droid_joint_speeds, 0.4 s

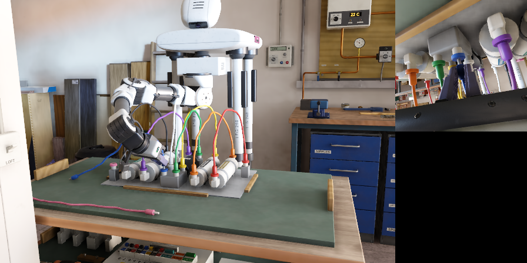R joints 31 100 -112 65 -35 113 48, 717 29 109, -75 20 -63, -26 -96 2, 13. Torso joints 670. Base. Camera 1785 527 429, -93 -32 -18, -32 95 -2

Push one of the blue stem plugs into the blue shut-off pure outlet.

[0.00, -0.01, -0.01, -0.01, -0.02, 0.00, -0.01, 1.00, 0.000, 0.000, 0.000, 0.000]
